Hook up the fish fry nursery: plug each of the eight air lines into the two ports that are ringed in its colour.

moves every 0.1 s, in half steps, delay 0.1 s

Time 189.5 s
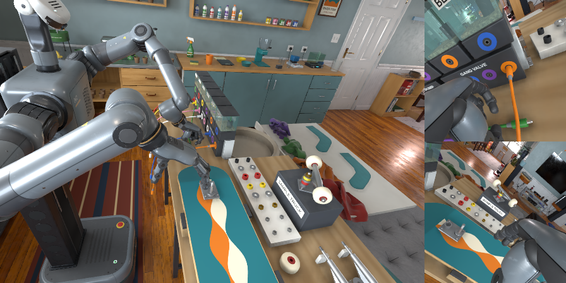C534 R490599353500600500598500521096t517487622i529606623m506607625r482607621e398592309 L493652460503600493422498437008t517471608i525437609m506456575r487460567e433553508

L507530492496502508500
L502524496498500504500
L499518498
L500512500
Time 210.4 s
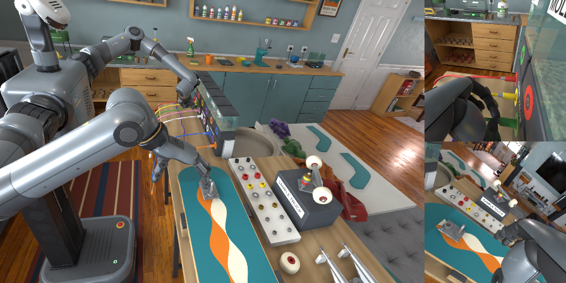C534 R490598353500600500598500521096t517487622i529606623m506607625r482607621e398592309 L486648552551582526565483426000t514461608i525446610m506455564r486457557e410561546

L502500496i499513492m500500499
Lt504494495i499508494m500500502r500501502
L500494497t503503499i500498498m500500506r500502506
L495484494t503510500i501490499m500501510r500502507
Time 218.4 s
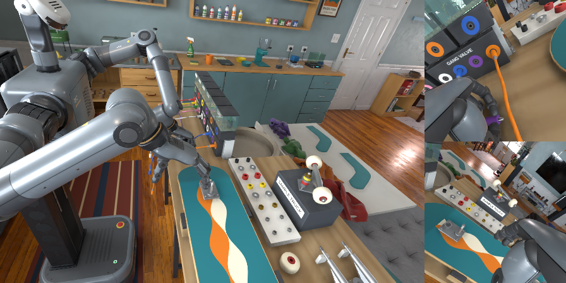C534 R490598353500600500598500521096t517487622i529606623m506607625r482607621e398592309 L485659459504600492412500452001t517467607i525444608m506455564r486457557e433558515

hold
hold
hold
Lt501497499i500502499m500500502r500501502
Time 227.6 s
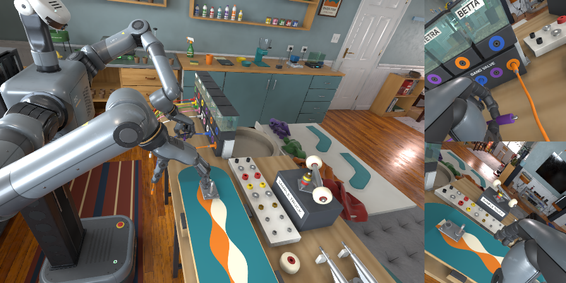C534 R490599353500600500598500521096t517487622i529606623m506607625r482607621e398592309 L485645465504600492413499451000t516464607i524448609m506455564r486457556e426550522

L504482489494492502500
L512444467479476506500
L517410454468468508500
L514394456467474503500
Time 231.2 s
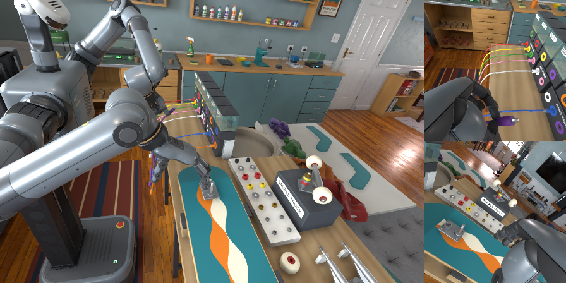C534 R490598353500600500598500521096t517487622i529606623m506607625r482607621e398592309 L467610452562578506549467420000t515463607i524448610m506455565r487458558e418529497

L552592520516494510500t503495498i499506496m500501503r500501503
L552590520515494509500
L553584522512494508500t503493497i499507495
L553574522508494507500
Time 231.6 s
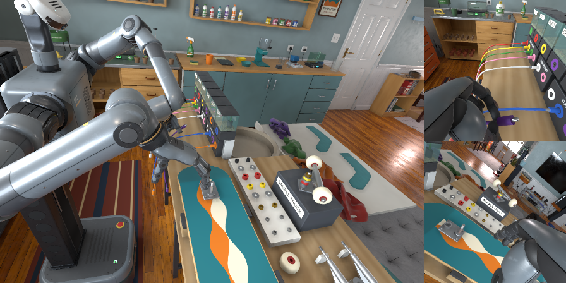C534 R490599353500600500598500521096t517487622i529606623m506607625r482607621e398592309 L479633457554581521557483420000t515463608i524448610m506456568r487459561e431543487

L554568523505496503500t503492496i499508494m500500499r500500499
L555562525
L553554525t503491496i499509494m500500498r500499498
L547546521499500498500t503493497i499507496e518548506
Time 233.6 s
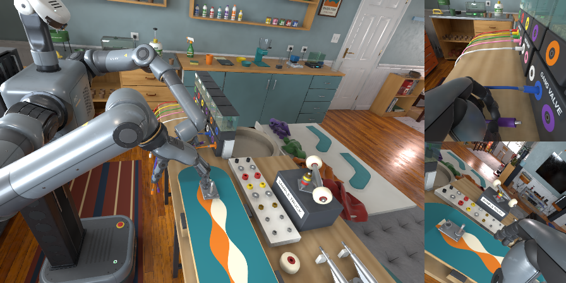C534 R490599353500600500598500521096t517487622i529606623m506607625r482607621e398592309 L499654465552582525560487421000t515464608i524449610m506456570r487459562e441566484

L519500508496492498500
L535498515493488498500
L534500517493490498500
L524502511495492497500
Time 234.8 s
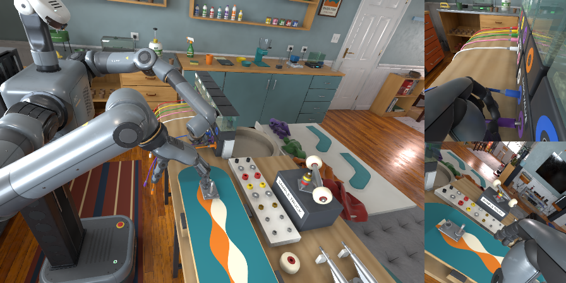C534 R490599353500600500598500521096t517487622i529606623m506607625r482607621e398592309 L507651469551582526566482427000t514464608i524448610m506456570r487459562e442570485

L506486498t504493497i499508495m500500499r500500499
L507490499
Lt504491496i499509494m500500498r500499498
hold
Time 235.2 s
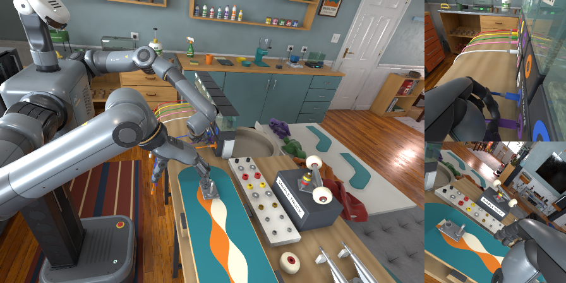C534 R490598353500600500598500521096t517487622i529606623m506607625r482607621e398591309 L507649468551582526566482427000t514464608i524448610m506456569r487459561e441568485

Lt504490495i499511493m500499498r500499498
hold
Lt505489494i499512492m500500498r500500498
hold
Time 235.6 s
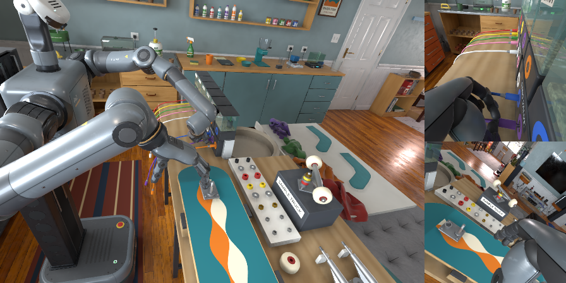C534 R490598353500600500598500521096t517487622i529606623m506607625r482607621e398591309 L507649468551582526566482427000t514463608i524448610m506455567r487458559e441568485

hold
Lt505487493i499513491m500499498r500499499
hold
hold
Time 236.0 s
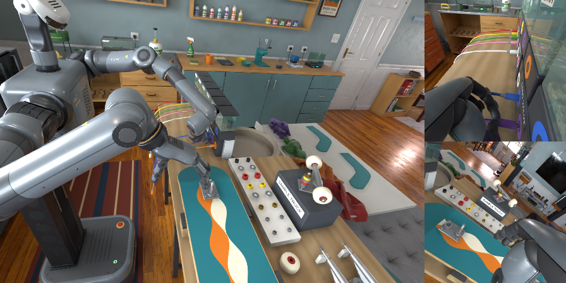C534 R490598353500600500598500521096t517487622i529606623m506607625r482607621e398591309 L507649468551582526566482427000t514463608i524448610m506455565r486457558e441568485

hold
hold
hold
hold
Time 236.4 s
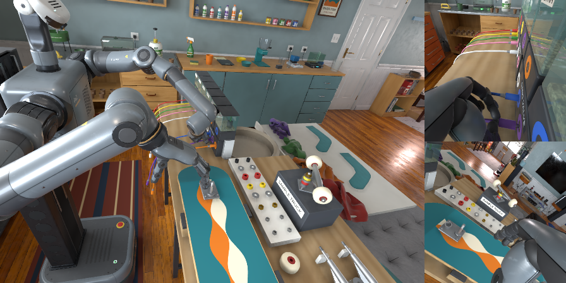C534 R490598353500600500598500521096t517487622i529606623m506607625r482607621e398592309 L507649468551582526566482427000t514463608i524447610m506455564r486457557e441568485

hold
hold
hold
hold
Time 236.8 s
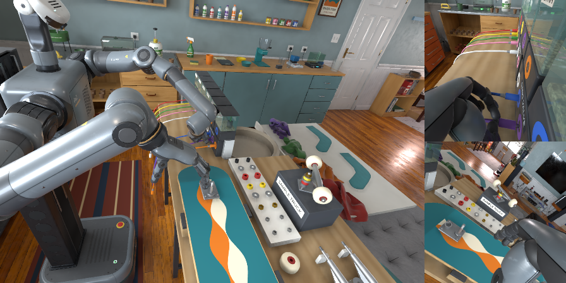C534 R490598353500600500598500521096t517487622i529606623m506607625r482607621e398592309 L507649468551582526566482427000t514463608i524447610m506455564r486457557e441568485

hold
hold
hold
hold
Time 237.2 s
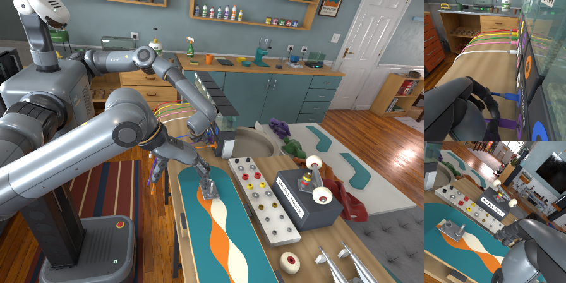C534 R490598353500600500598500521096t517487622i529606623m506607625r482607621e398592309 L507649468551582526566482427000t514463608i524447610m506455564r486457557e441568485

L509498498
L513498497
L520498499
L526500500
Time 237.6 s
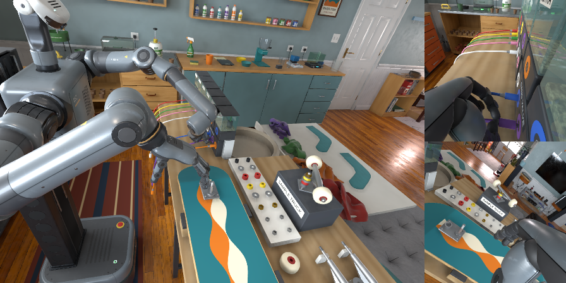C534 R490598353500600500598500521096t517487622i529606623m506607625r482607621e398592309 L508648468551582526566482427000t514463608i524447610m506455564r486457557e441569485

L528502500
L527506502
L524504504
L521502504
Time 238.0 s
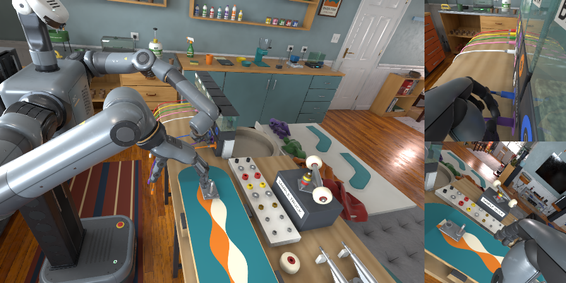C534 R489598353500600500598500521096t517487622i529606623m506607625r482607621e398591309 L510648468551582526566482427000t513460606i525445611m506455564r486457558e442571483

L511500501
L501502502
L496504501
L490502497
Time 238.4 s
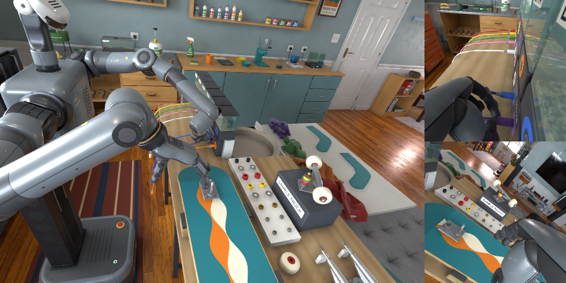C534 R490598353500600500598500521096t517487622i529606623m506607625r482607621e398592309 L510648468551582526566482427000t513460606i525446611m506455564r486457557e442570484

hold
Lt505491496i499514491r500500499
Lt505490495i499515490
hold
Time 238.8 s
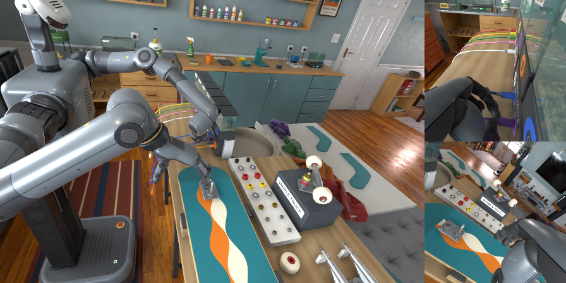C534 R491599353500600500598500521096t517487622i529606623m506607625r482607621e398592309 L509649468551582526566482427000t514461607i524446611m506455564r486457557e442569484

L495500497
hold
hold
hold
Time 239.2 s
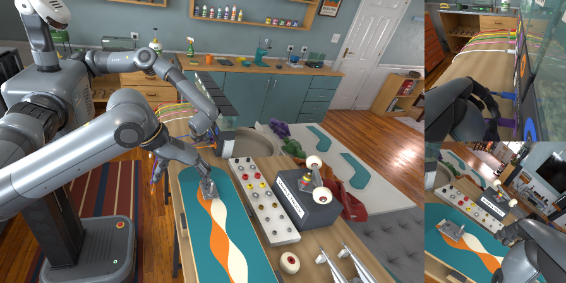C534 R490599353500600500598500521096t517487622i529606623m506607625r482607621e398592309 L509649468551582526566482427000t513461607i524447611m506455564r486457556e441569484

hold
hold
hold
hold
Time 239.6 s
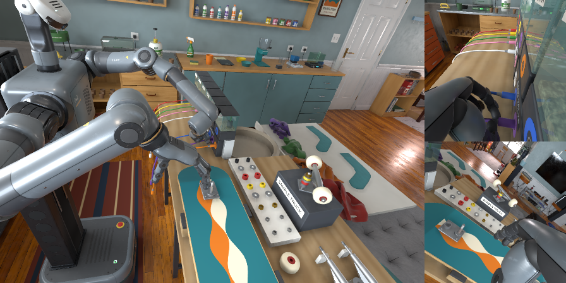C534 R490599353500600500598500521096t517487622i529606623m506607625r482607621e398592309 L509649468551582526566482427000t513461607i524447611m506455564r486457556e441569485

hold
hold
hold
hold
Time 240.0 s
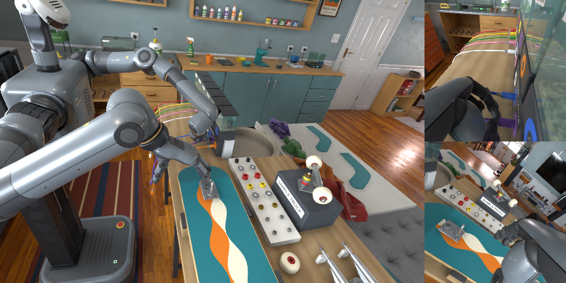C534 R490599353500600500598500521096t517487622i529606623m506607625r482607621e398592309 L509649468551582526566482427000t514462607i524447611m506455564r486457556e441569485

hold
hold
hold
hold
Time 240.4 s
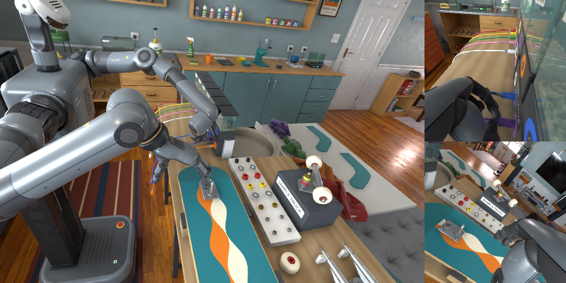C534 R490599353500600500598500521096t517487622i529606623m506607625r482607621e398592309 L509649468551582526566482427000t514462607i524447611m506455564r486457556e441569485

hold
hold
hold
hold
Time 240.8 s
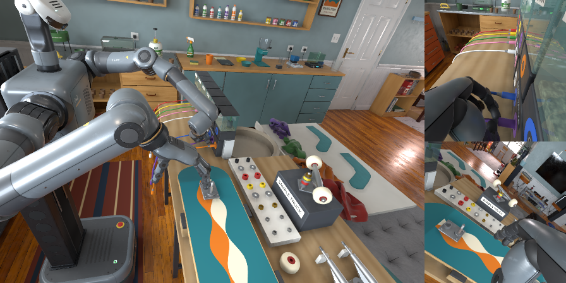C534 R490599353500600500598500521096t517487622i529606623m506607625r482607621e398592309 L509649468551582526566482427000t514462607i524447611m506455564r486457556e441569485

hold
hold
hold
hold
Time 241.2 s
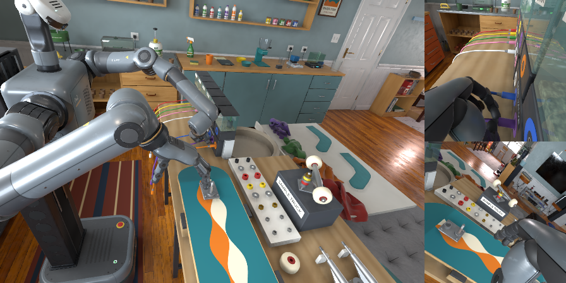C534 R490599353500600500598500521096t517487622i529606623m506607625r482607621e398592309 L509649468551582526566482427000t514462607i524447611m506455564r486457556e441569485

hold
hold
hold
hold
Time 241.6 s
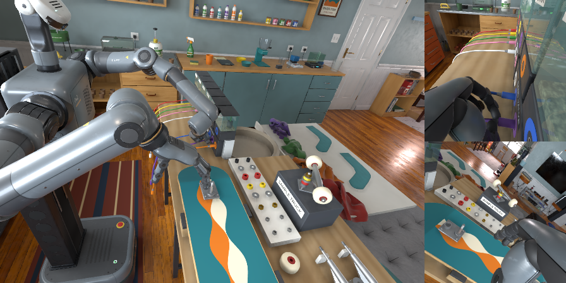C534 R490599353500600500598500521096t517487622i529606623m506607625r482607621e398592309 L509649468551582526566482427000t514462607i524447611m506455564r486457556e441569485

hold
hold
hold
hold
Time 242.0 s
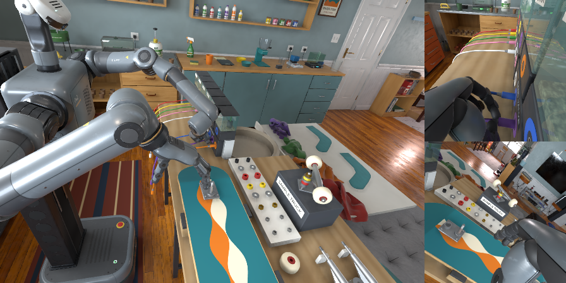C534 R490599353500600500598500521096t517487622i529606623m506607625r482607621e398592309 L509649468551582526566482427000t514462607i524447611m506455564r486457556e441569485

hold
hold
hold
hold
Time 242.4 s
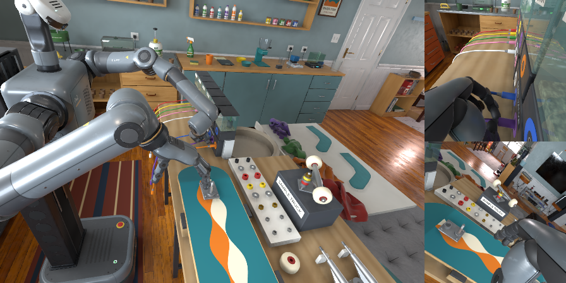C534 R490599353500600500598500521096t517487622i529606623m506607625r482607621e398592309 L509649468551582526566482427000t514462607i524447611m506455564r486457556e441569485

hold
hold
hold
hold
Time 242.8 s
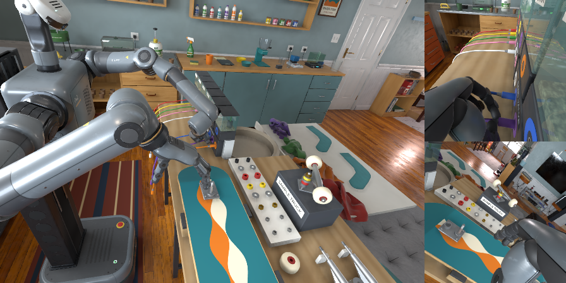C534 R490599353500600500598500521096t517487622i529606623m506607625r482607621e398592309 L509649468551582526566482427000t514462607i524447611m506455564r486457556e441569485

hold
hold
hold
L500500497t505491495i499511491m500500501r500500501
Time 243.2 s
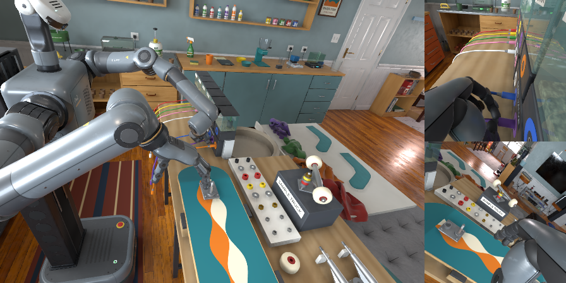C534 R490599353500600500598500521096t517487622i529606623m506607625r482607621e398592309 L509649468551582526566482427000t514462607i524447611m506455564r486457556e441569485

L503498498t504499498i500502495m500501505r500501505
L502492496t504507501i501493497m500499507r500502507
L496482495t504509501i501491498m500501508
L483470491t503509501i501491499m500501507r500501507
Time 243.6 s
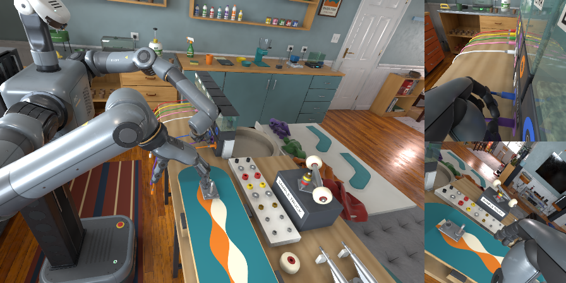C534 R490599353500600500598500521096t517487622i529606623m506607625r482607621e398592309 L509647468551582526566482427000t516465607i525443609m506455569r487459562e441569484

L468462489t501505500i501495500m500501504r500501506
L456454489t500501500i500499500r500501503
L446448489
L435444498r500500499
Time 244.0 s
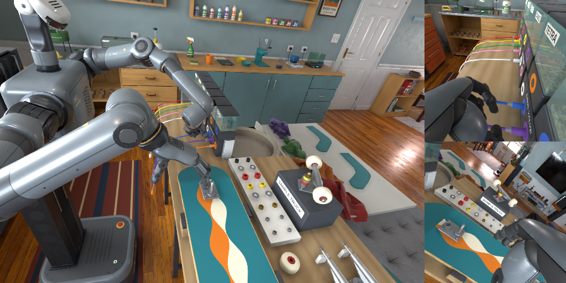C534 R490599353500600500598500521096t517487622i529606623m506607625r482607621e398591309 L502638465552582525565481427008t518471608i525437609m506456575r487460568e439561487

L426444510
L423448525496498501500e460432552
L425456537490496503500e454438567
L426468546481496505500e449452587
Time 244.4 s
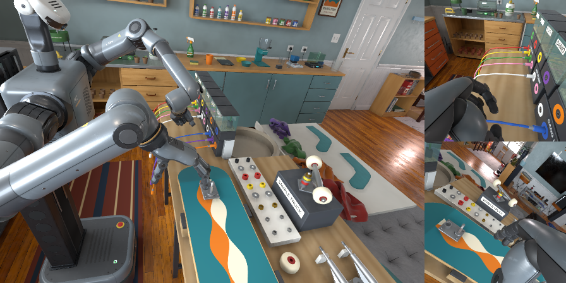C534 R490599353500600500598500521096t517487622i529606623m506607625r482607621e398592309 L486626469552582524566480427008t517471608i525437609m506456575r487460567e433546496

L432482549472494507500
L439496548463494509500
L445504546453492509500
L448512544449492510500
